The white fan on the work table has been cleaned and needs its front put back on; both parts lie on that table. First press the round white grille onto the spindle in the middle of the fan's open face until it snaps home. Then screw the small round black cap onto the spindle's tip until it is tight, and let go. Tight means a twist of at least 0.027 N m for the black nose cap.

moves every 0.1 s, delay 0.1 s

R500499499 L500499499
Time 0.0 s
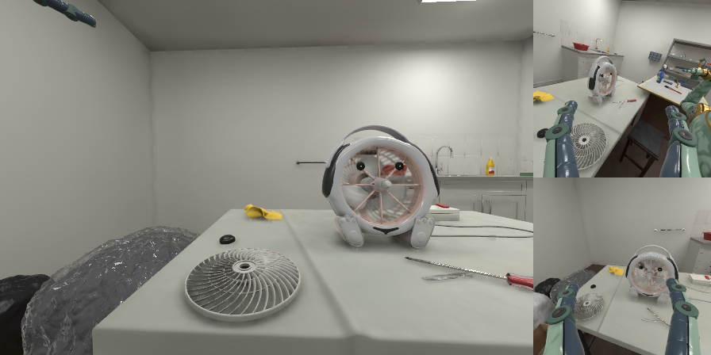C502 R572447266473507596596498527084t500451596i500549597e606502224 L453453291590507542543483411083t500550596i500451597e412512274 E503502

E492509
E473530
E454551
E448558
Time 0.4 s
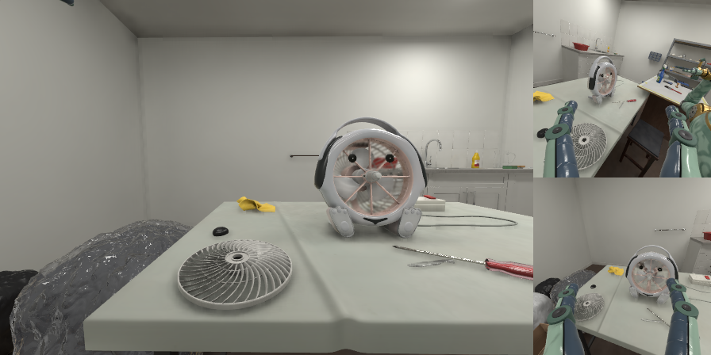C504 R571446269469507595595498531084t500451596i500549597e606501227 L450452289589507545546483413083t500550596i500451597e410511271 E497508

E461544
hold
hold
hold
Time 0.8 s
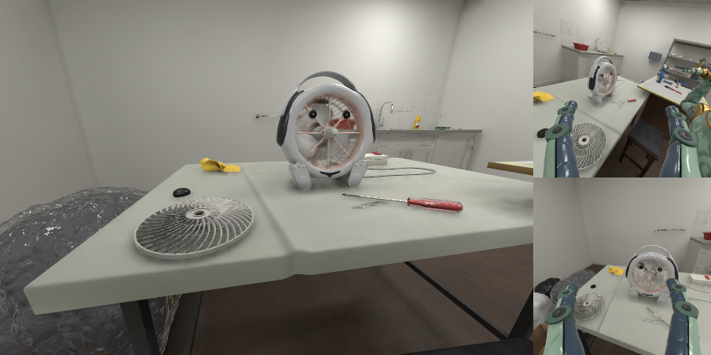C516 R563444286452507587588498548084t500451596i500549597e605499252 L440450283579507561561483423083t500550596i500451597e405509257 E490516

hold
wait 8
R500504499e499504505 L500504499e497505495
R499512500e498512511 L499512500e493513489
R499519500e497519513 L499520500e492520487
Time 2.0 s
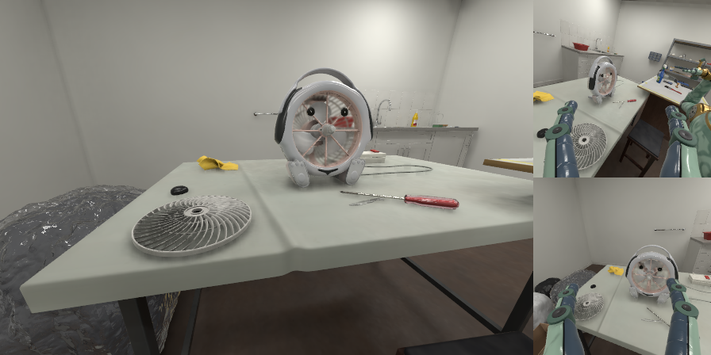C517 R562444286451508587587498549084t500451596i500549597e604500253 L440450282578507562562483424083t500550596i500451597e404510255 E490516

R500523499e497522513 L500523499e493523488
R500522498e497521512 L500522498e494521491
R500517498e499516511 L500517498e493516494
R501508497e500507509 L500508497e494508494
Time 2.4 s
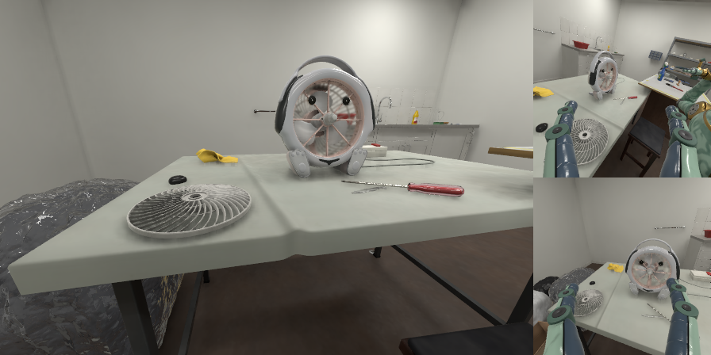C516 R561444283452507587588498548084t500450596i500549597e602499255 L439450280579507561562482423083t500550596i500451597e399510248 E490516

Le497501496
hold
hold
hold
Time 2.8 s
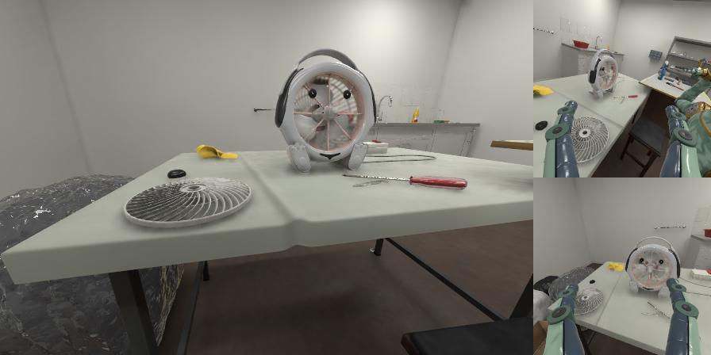C517 R562443282451507587587498549084t500450596i500549597e603498258 L439449278578507562562483424083t500550596i500451597e399508244 E490516

E500533
hold
hold
hold
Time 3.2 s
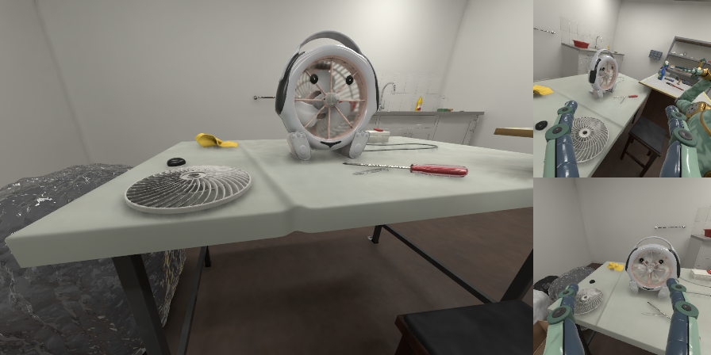C520 R561442283451507587587498549084t500450596i500549597e602496258 L439448278578507562563483424083t500550596i500451597e399507244 E490522

hold
hold
hold
Re499500505
Re497498511
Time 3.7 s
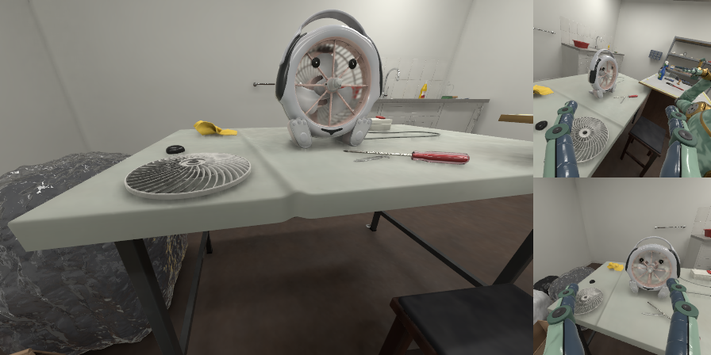C523 R561440283451507587587498550084t500450596i500549597e602495258 L439446278578507562563483424083t500550596i500451597e399505245 E490523

Re496497513
Re496498512
R499500500t500503500i500495500e496499512 L501500500t500497500i500505500
R498502511500502500500t500512500i500488500e496504508 L503506505497498502500t500488500i500512500
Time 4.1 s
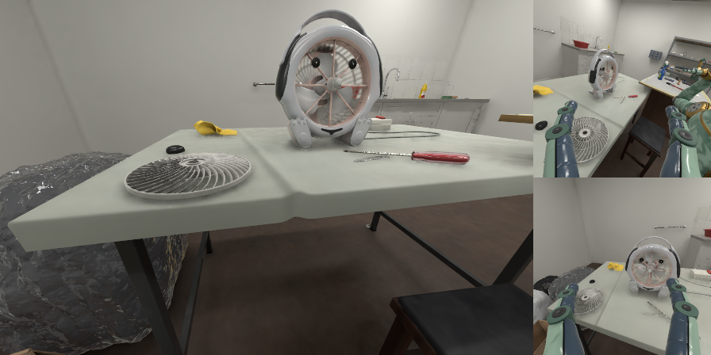C523 R561440283451507587587498550084t500450596i500549597e601494263 L439446278578507562563483424083t500550596i500451597e399505244 E490523

R496503524499504500500e496506506 L506514511494495505500t500488500i500512500
R495505537499506500500t500510499i500490499e496509503 L510522517491492507500t500490500i500511500
R493506546499507500500t500507500i500491500 L513527522489490508500t500494500i500504500
R492508550499507500500t500506500i500496500 L514530524488489509500t500498500i500502500
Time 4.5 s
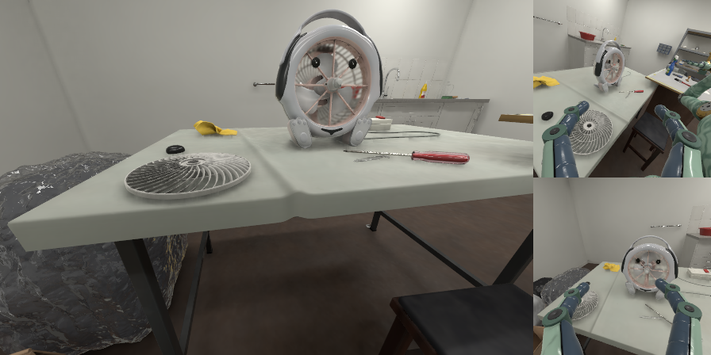C523 R560442293455508589589499545064t500462597i500537597e599496266 L442452283573517567569481430063t500537597i500463597e398505243 E490523

R492510550499508500500t500503500 L514530525487489510500t500494501i500517499
R493514549499508500500t500502501i500487499 L514529525487490510500t500501500i500502500
R493517548499507500500t500497500i500498500 L514530524487490509500t500500499i500501500
R493521547499506500500t500502500 L514530524488489509500t500501499i500493500
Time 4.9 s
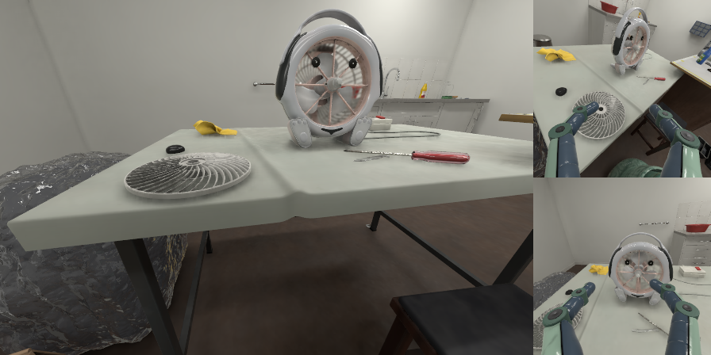C523 R557446315466510593594499535052t500468597i500531597e599497265 L447466295558540571581479446048t500533597i500473597e395500240 E490523

R493525544499506500500 L514530525488489509500e507493528
R494529542499505500500 L514530525487489509500e514499536
R495532540499504500500 L514530525487490510500
R495534539500504500500e486518514 L514530525488490510500
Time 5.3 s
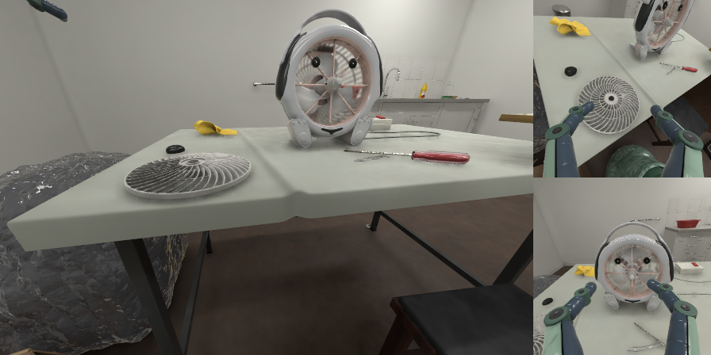C523 R554457335474512596596500527050t500469597i500530597e599497266 L453479306539560570591482464056t500534596i500467597e397496251 E490523

R494534538500504500500e480523519 L514530525488489509500
R494534538499504500500 L514530525487489509500
R494534538499504500500 L514530525487490510500
R493532540500504500500 L514532525488490509500e524499526
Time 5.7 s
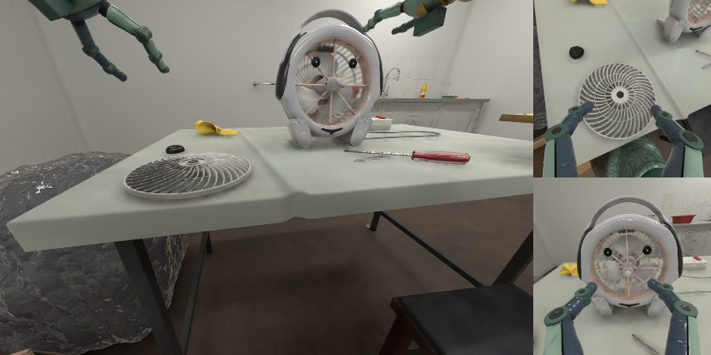C523 R551475355480513597598500520050t500470597i500530597e589508274 L459495319517579560598492483056t500534596i500467597e410498269 E490523

R493528541 L512534523490491508500e520498520
R494520534500501500500 L507531516494494505500e512503510
R495511524 L503525508
R497504512 L500515502
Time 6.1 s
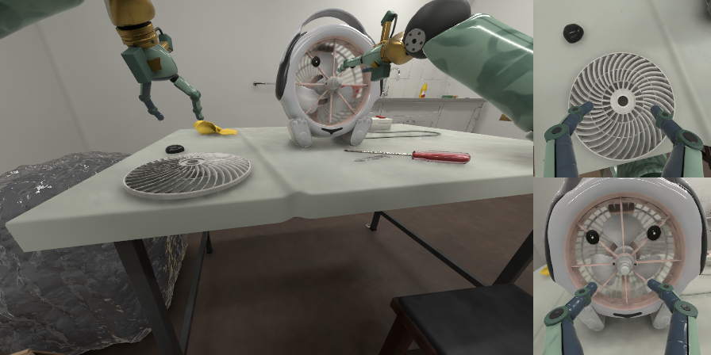C523 R549485370483514598599500517050t500470597i500530597e582512280 L463508327503586550600500494056t500534596i500467597e415498273 E490523

L499505499500500500500
hold
hold
hold
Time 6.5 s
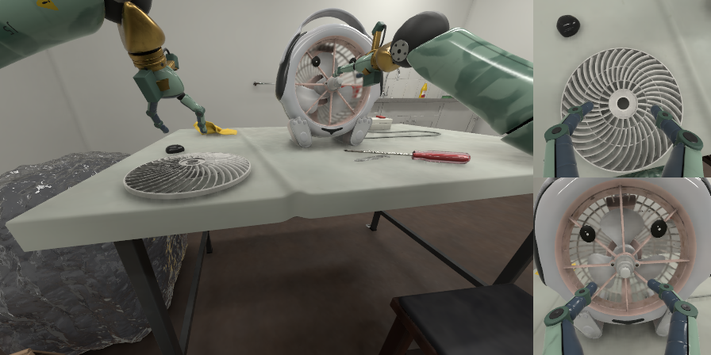C523 R548487373483514598599500517050t500470597i500530597e580512282 L463511328502587550600500495056t500534596i500467597e415499273 E490523

hold
hold
R500498498 L499498498
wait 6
R499500504496500499500t500503500i500496500 L500505500
R499502510493500498500 L501512500
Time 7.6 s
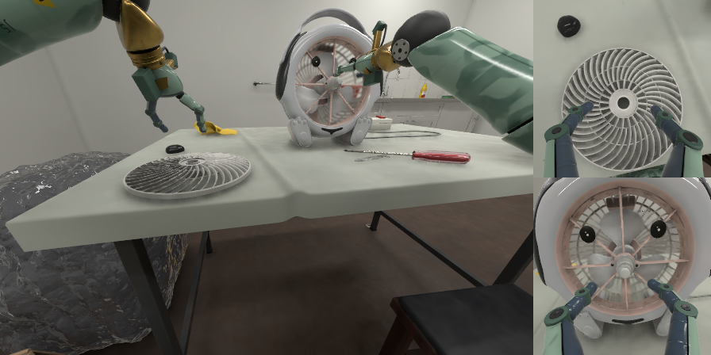C523 R548486373483514598599500517050t500470597i500530597e580512282 L463511327503587550600500495056t500534596i500467597e415499273 E490523

R499504516490500498500 L501516500
R499505520488500498500i500496500 L501518500
R497504522489500498500t500511498i500483496 L501519501
R496502522491500498500t500504499i500493499 L501519501
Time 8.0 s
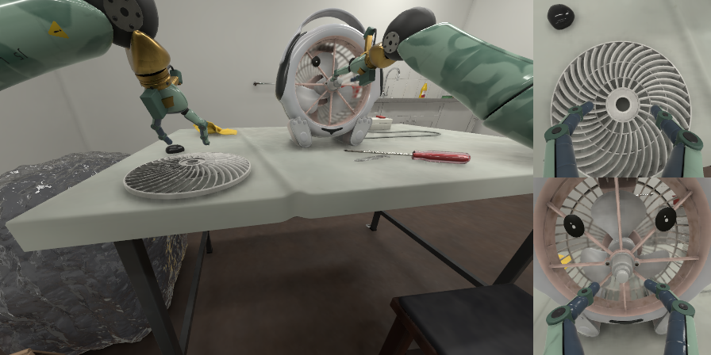C523 R548489380484528595599500517043t500472597i500526597e577507288 L464518328503587550600500495056t500534596i500467597e415502271 E490523

R496501517493500499500t500499500i500504500 L501515500
R497500511495500499500 L501511499
R499499505 L501505499
R500499501 L500501499
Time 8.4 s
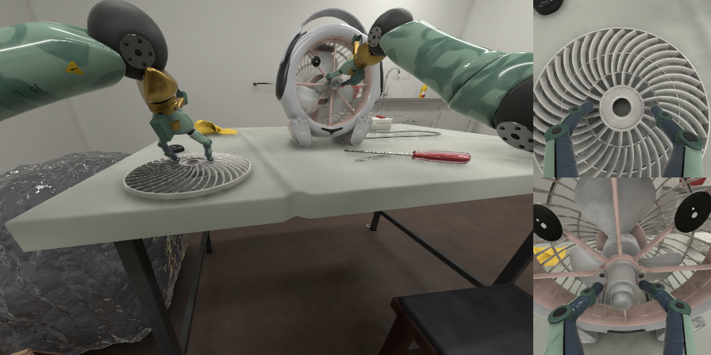C523 R547490388484539591599500517038t500475596i500523596e571502295 L464525329502586550600500495057t500534596i500466597e415505270 E490523

Ri500501500 Li500501500
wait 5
L500501499i500502500
L500502499
Lt500499500
Li500502501
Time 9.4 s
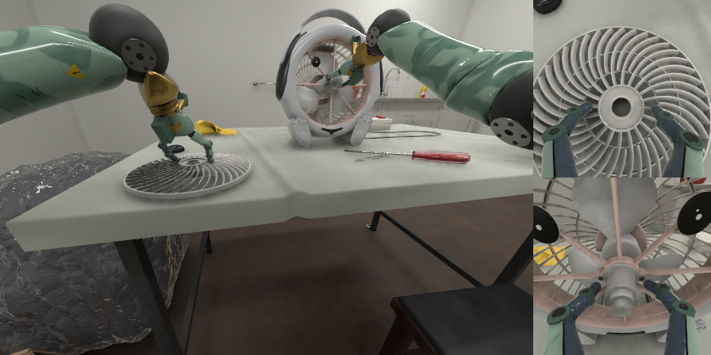C523 R547490388484539591599500517042t500474596i500526597e570501295 L465525329502586550600500495057t500534596i500466596e415505270 E490523

hold
L500501499t500499501
Lt500495500i500506500
hold
L499500500
hold
L500501499i500506500
L500501499t500502500i500506500
L500500499
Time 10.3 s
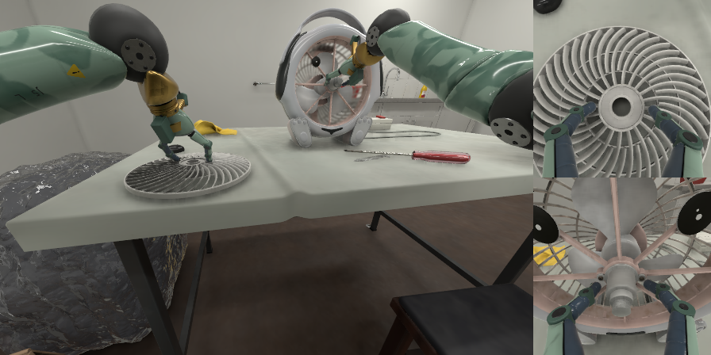C523 R547490388484539591599500517042t500474596i500526597e570501295 L465525329503586550600500495051t500531596i500470596e415505270 E490523

Li500506501
Li500505501
Li500505500
L500501499i500505500
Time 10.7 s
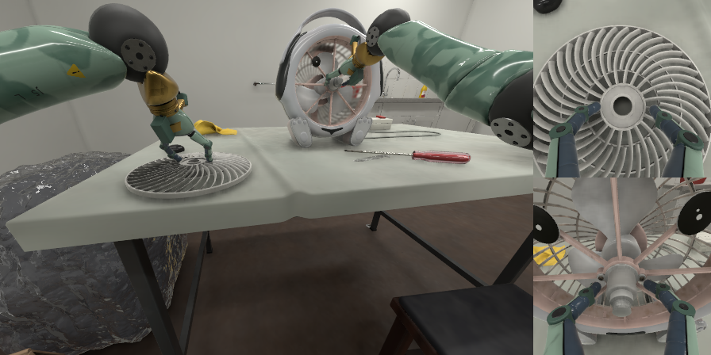C523 R547490388484539591599500517042t500474596i500526597e570501295 L464525329502586550600500495047t500533596i500475597e415505270 E490523

hold
L500500499i500505500
hold
Li500505500
Li500505500
L501501499
hold
Li500505500
L501500499
Li500502500
Lt500486500i500517496
Lt500474495i500531486
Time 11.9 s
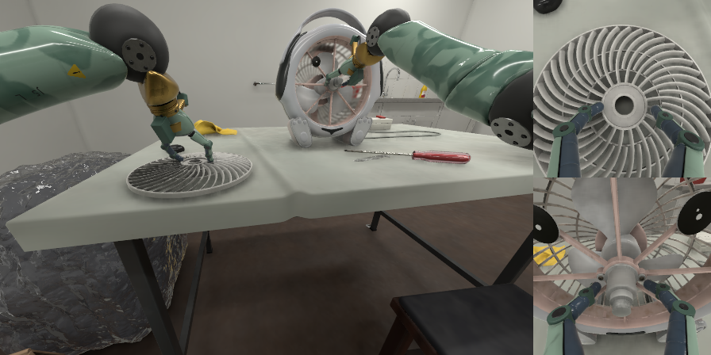C523 R547490388484539591599500517042t500474596i500526597e570501295 L464525329502586550600500495046t500534596i500477597e416505270 E490523

L500501499t500466490i500539476
Lt500470489i500535477
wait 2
R499498498t500503500i500495500
Rt500510499i500486498
R500498498t500505500i500495500
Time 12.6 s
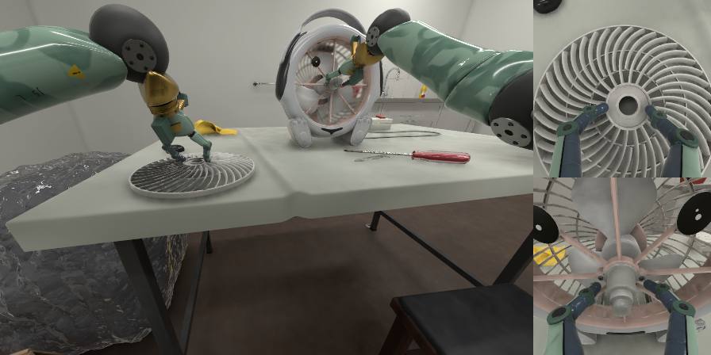C523 R546490388484539591599500517039t500475596i500524597e570501295 L465525329502586550600500495035t500528596i500482596e415505270 E490523

Rt500505500i500496500
Rt500504500i500496501
Rt500505500
Rt500499500
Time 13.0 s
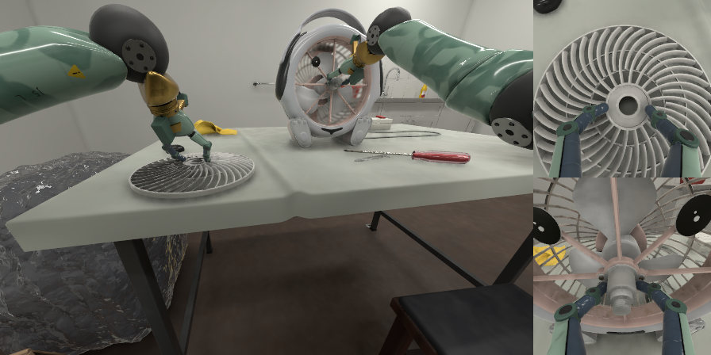C523 R547490388484539591599500517025t500482597i500517597e570501295 L465525329502586550600500495035t500528596i500482596e415505270 E490523

Rt500508497i500488496
Rt500519492i500474487
Rt500528484i500465474
Ri500465474
Rt500528484i500465474
Rt500527485
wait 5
R500497498
hold
hold
L500497499
L499494499
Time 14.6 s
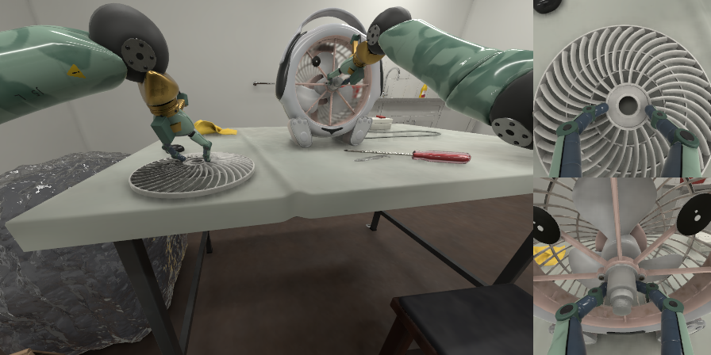C523 R547490388485539591599500517021t500484595i500515596e570501295 L465525329502586550600500495035t500528596i500482596e415505270 E490523

L499489499t500473492i500533481
R499498498 L500487499t500482496i500524490
L500491498t500487498i500518494
Lt500484497i500522491
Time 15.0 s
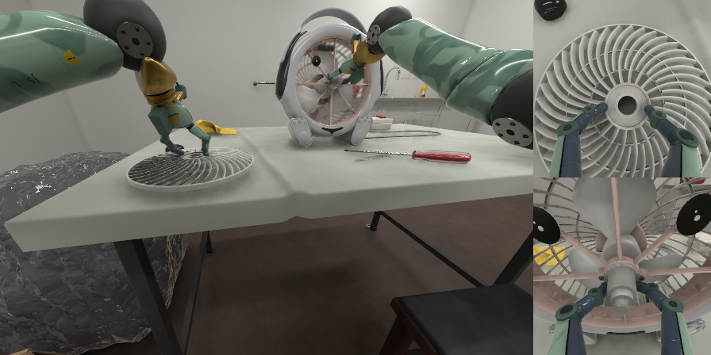C523 R547490388485539591599500517021t500484595i500515596e570501295 L465521328503587550600500495035t500527596i500481597e415503271 E490523

Lt500481496i500526488
Lt500478494i500530485
Lt500474491i500534479
Lt500471489i500536476
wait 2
R498498498500501500500 L500486499
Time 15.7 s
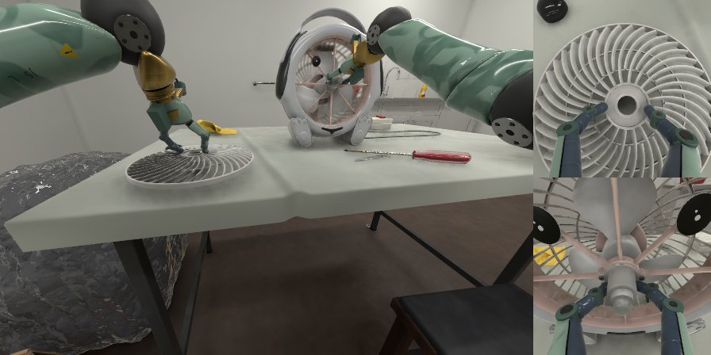C523 R546490388485539591599500517021t500484595i500515596e570501295 L464521328502587550600500495035t500527596i500481597e415503271 E490523

R497498497500502500500 L500472500
R496498497500503500500 L499463500503503500500
R495498497500503500500 L498461500507506501500
R493498497500504500500 L497470501511508503500
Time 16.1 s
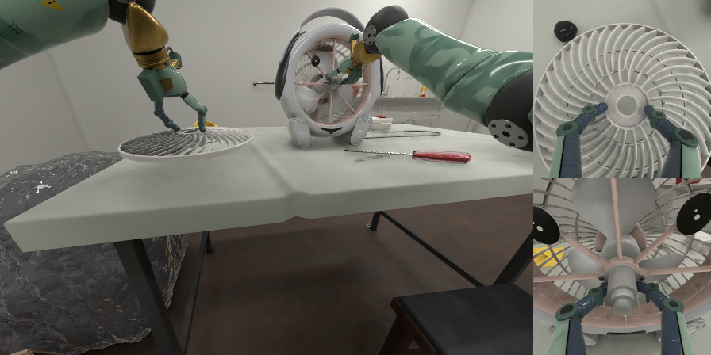C523 R545490387488539591599500513021t500484595i500515596e569502295 L464507329504584554600501490035t500527596i500481597e415497274 E490523

R491498497500505500500 L496483502513510503500
R490499496500506500500 L496489502514511503500
R491498496500507500500 L496490502515511503500
R491498496500506500500 L496491502515511503500
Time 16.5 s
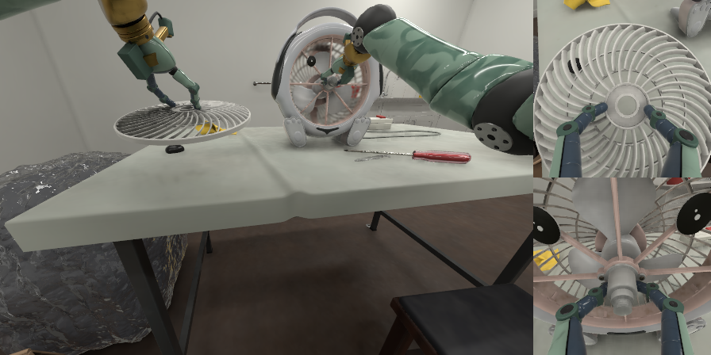C523 R542490387496540592600500504021t500484595i500516596e566503296 L463501331510572569597510476035t500527596i500481597e410496270 E490523

R491498497500506500500 L496491502514510503500
R491498497500507500500 L497490502514510503500
R491498496501507500500 L497490503514511503500
R491498496501506500500 L496491503515511503500
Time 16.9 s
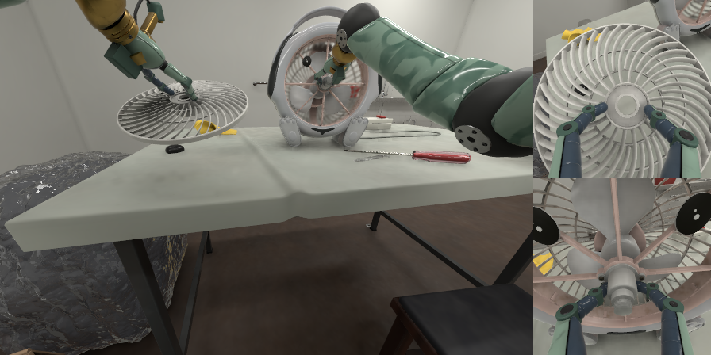C523 R539490386504540592600500496021t500484595i500516596e563504297 L462497332517558579592519466035t500527596i500481597e407496266 E490523

R491498496500506500500 L496491502515511502500
R491498496500506500500 L496491502514511502500
R491498496500507500500 L496490503514511503500
R491498496500507500500 L496490503514510503500
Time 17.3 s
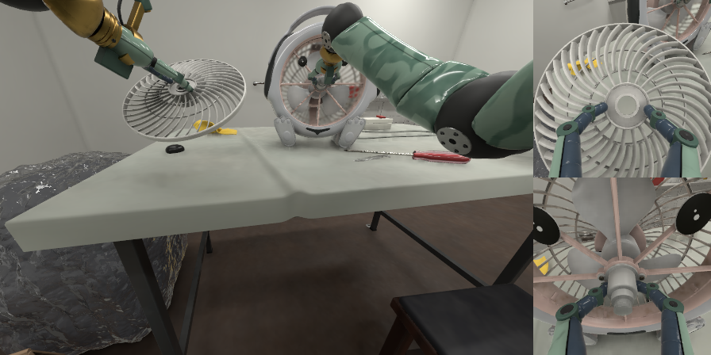C523 R536490385512539591599500487021t500484595i500516596e559505299 L461493334529541586585531456035t500527596i500481597e403497260 E490523

R491498496500506500500 L497491503515510503500
R491498496500506500500 L497491503515511503500
R491498495500506500500 L497491503514511503500
R491498495500506500500 L497491503514511503500
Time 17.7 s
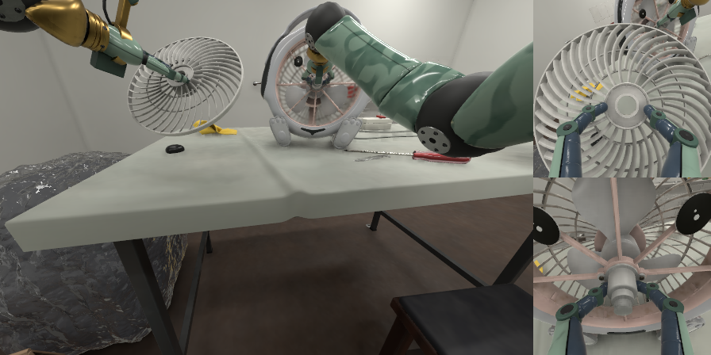C523 R532490384521540589597500477021t500484595i500516596e554505300 L460489336542524588575545452035t500527596i500481597e400497255 E490523

R491498495501506500500 L497490503514511503500
R491498495500507500500 L497490503514511503500
R491498494500507500500 L497491503514511503500
R491498494500506500500 L498491503514511503500
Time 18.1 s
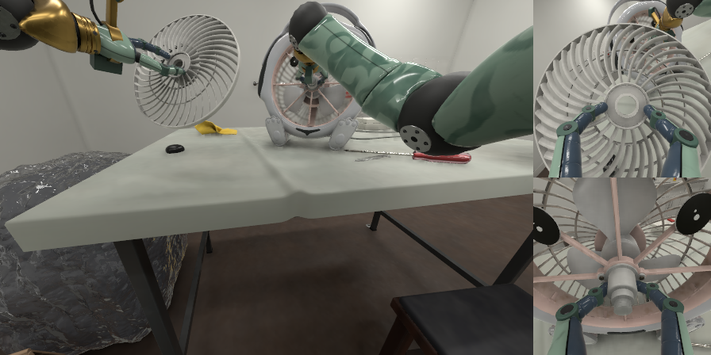C523 R528490382530540587595500468021t500484595i500516596e549504301 L459485338555509583565558451035t500527596i500481597e398494252 E490523

R491498494500506500500 L498490503514510503500
R491498494500506500500e490495503 L497490503514510502500e498454508
R491498494500506500500 L496490503514510502500e502458510
R493498495500505500500 L497490502514510503500e505472511
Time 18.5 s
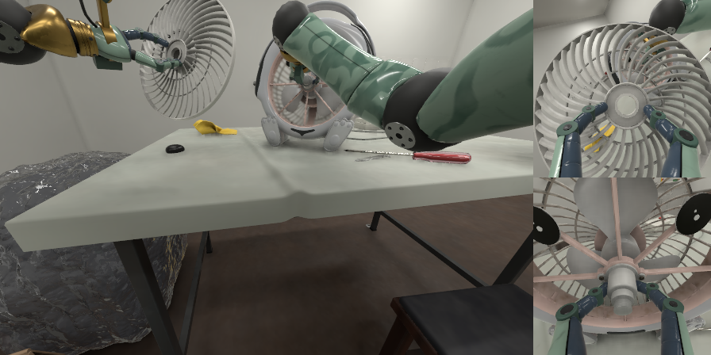C523 R524490380538540584591499459021t500484595i500516596e544503302 L457481340568493573554572456035t500526596i500481597e396476254 E490523

R495498496501503500500 L498491503514510504500
R496498497501503500500 L499493503512509503500
R496498497500503500500t500526486i500464473 L499494501508507502500
L499496500504504501500
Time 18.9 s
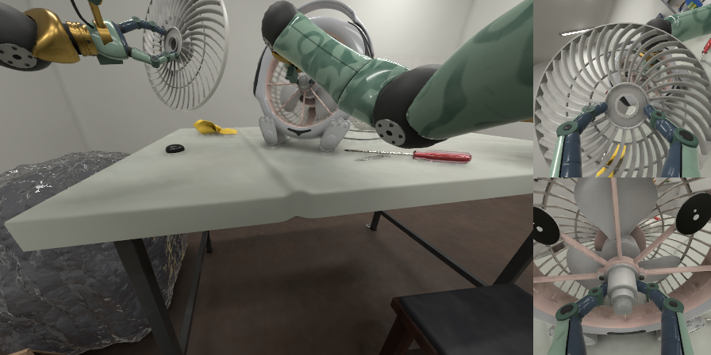C523 R523490380542539582589500455021t500484595i500516596e542503302 L456478341577485562546580463035t500526596i500481597e397472257 E490523

L501498499
L502499499501500500500
hold
R500498498
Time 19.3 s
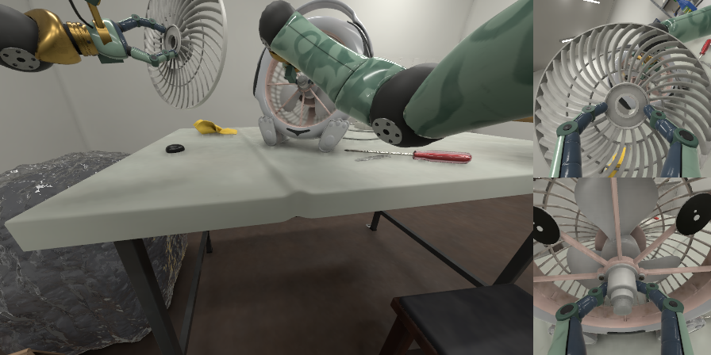C523 R522490379543539582589500454021t500484595i500515596e541502303 L456477341578484560545582464035t500527596i500481597e398471258 E490523

hold
L500499498
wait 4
Rt500517493i500475487
Rt500503499i500495499 L501499499
Rt500498500i500501500
Rt500496500i500503500
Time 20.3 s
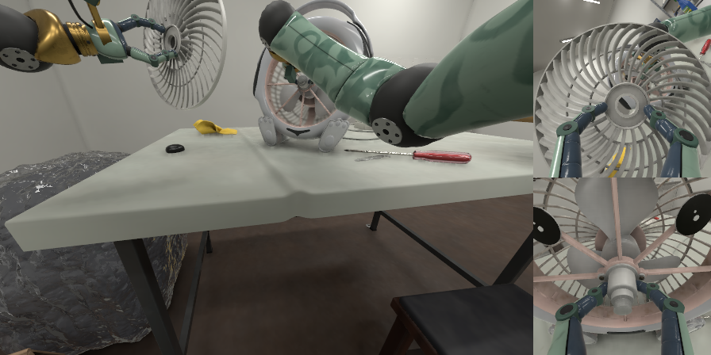C523 R522489379542539582589500454024t500482596i500517597e541502303 L456477341578484560545582464035t500527596i500481597e398471258 E490523

Rt500492500i500508500
Rt500491500i500509499
Rt500494501i500507500 L501499499
hold
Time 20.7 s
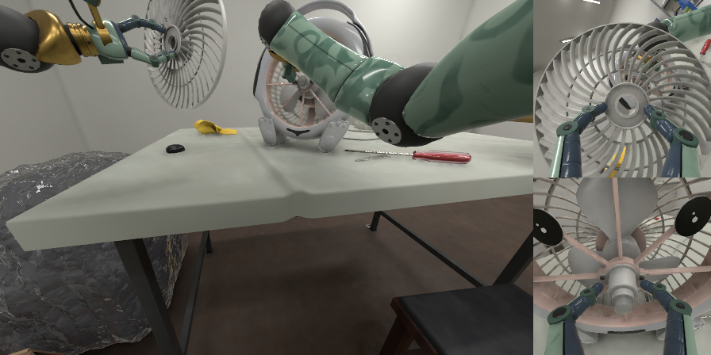C523 R522489379542539582589500454041t500474596i500525596e541502303 L456477341578484560545582464035t500527596i500481597e398471258 E490523

R499498494
R494494484
R491485477500499500500
R492472476500497500500
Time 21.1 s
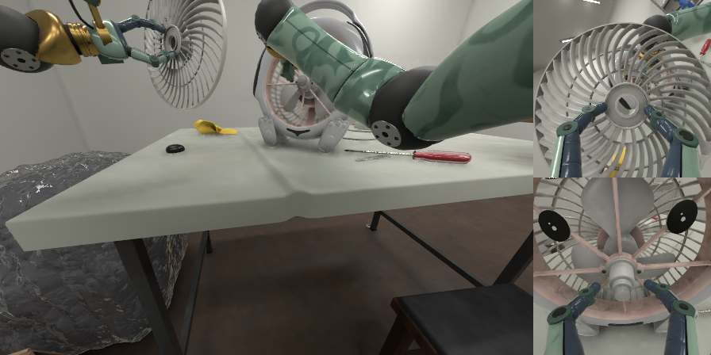C523 R519486374542539582589500455043t500473597i500526597e541503302 L456477341578484560545582464035t500527596i500481597e398471258 E490523

R497460482500495500500t500510500i500490500
R504453493500493500500t500512500i500488500e502474509
R510450502499492501500t500512500i500488500e504468510
R512449505499492501500t500506498i500492498e502466509
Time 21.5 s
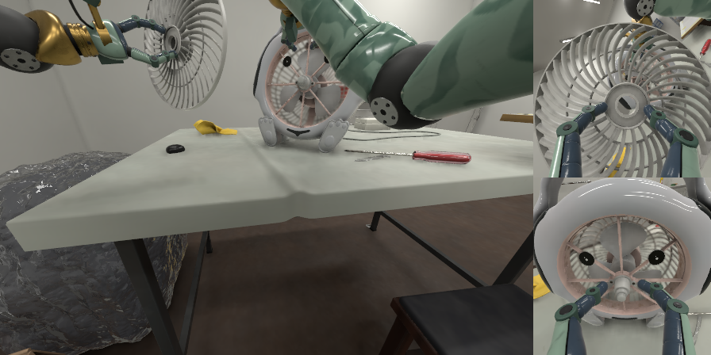C523 R520468371534540585593500463022t500484597i500517597e541494306 L456477341578484560545582464035t500527596i500481597e398471258 E490523

R512449506500492501500t500503500i500498500e500465507 L506500500
R512448506500492500500t500508498i500490497e500463505 L517501504
R512451510500492500500t500501501i500499501e499461503 L531504508
R513459520500493500500t500506498i500490497 L543506512
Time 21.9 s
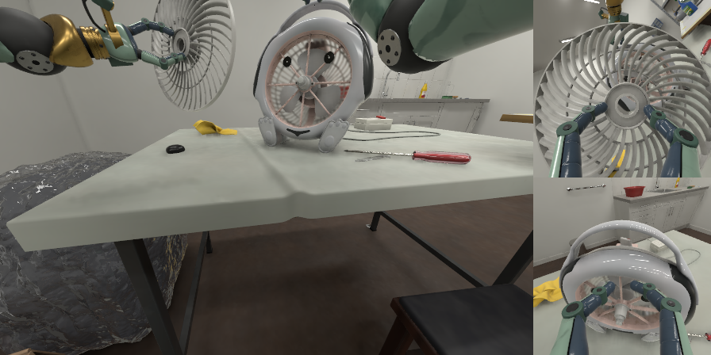C523 R524446375523541588597500475009t500490596i500510595e542478308 L463478344578484560545582464035t500527596i500481597e401473262 E490523

R513470530500494501500t500497501i500503502 L549506513
R512486538i500503501 L549507513500499501500
R511499539 L548507513
R508508530 L549507513
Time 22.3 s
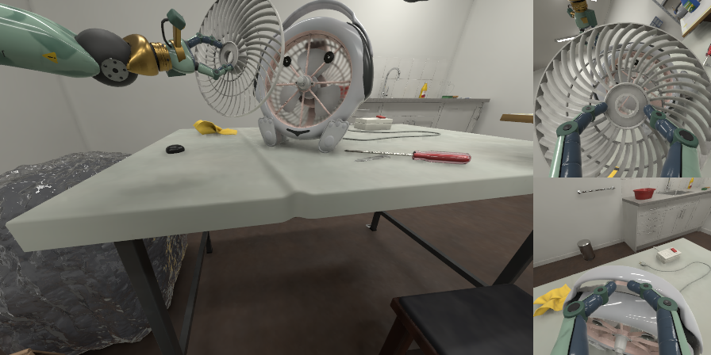C523 R529439390518541589598500480013t500488597i500511597e537462307 L483482350578484561544582464035t500527596i500481597e411482274 E490523

R505512518 L551507513
R503509507 L551507515
L549507518
L543507526
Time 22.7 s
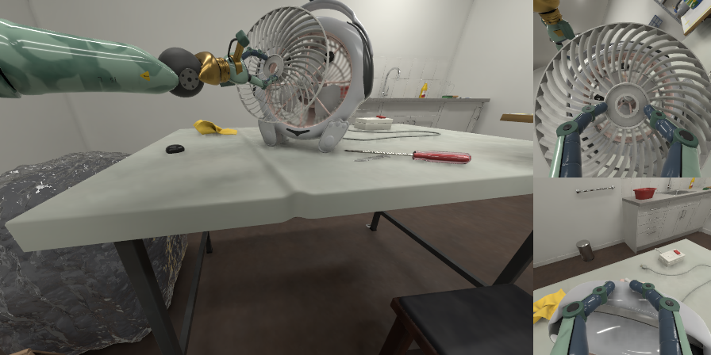C523 R530442396518541589598500480014t500488597i500512597e536459306 L505485358578484561544582464035t500527596i500481597e429490284 E490523

L534508533
L523504529
L513501520
L504499510
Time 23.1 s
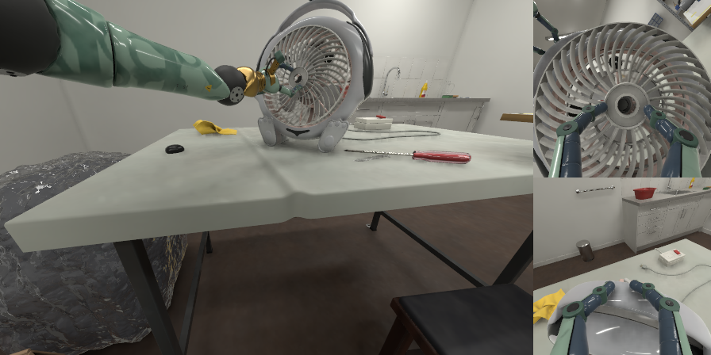C523 R530442396518541589598501480014t500488597i500512597e535459306 L515488369578484561544582464035t500527596i500481597e444485291 E490523

L500499501
L499499498500499500500
hold
hold
